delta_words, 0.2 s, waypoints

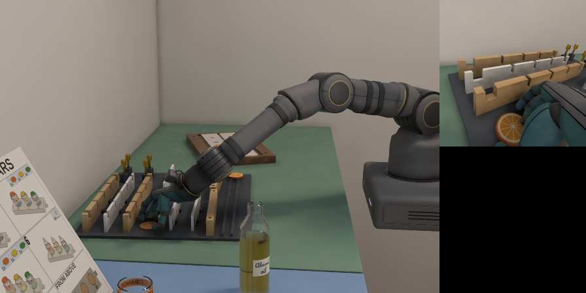R -165 516 1278, -48 83 -28, -51 0 86, 35, tips 13 7 92, 12 72 93, 5 37 62. Base. Camera 1370, 0 25 97, 100 1 0

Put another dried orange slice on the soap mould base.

R right 1 down 6 open 1t500500500i500500500m500500500 B500500500
